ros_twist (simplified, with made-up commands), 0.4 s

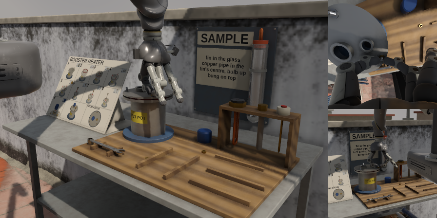R 605 155 180, 2 2 -100, -21 -98 -2, 7, tips 0 -18 159, 30 118 163, 0 13 160, -30 117 163. Base. Camera -30 -565 385, 67 70 -26, 72 -69 0

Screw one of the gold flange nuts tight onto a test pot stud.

twist: {linear: {x: -0.002, y: 0.000, z: 0.000}, angular: {x: 0.08, y: -0.02, z: -1.16}}
gripper: {position: 0.000}
thumb: {thumb_x: 0.000, thumb_y: 0.005, thumb_z: -0.005}
index: {index_x: 0.000, index_y: -0.002, index_z: 0.000}
middle: {middle_x: 0.000, middle_y: -0.007, middle_z: -0.002}
ring: {ring_x: 0.000, ring_y: -0.008, ring_z: 0.004}
cmd_vel: {linear: {x: 0.000, y: 0.000}, angular: {z: 0.000}}
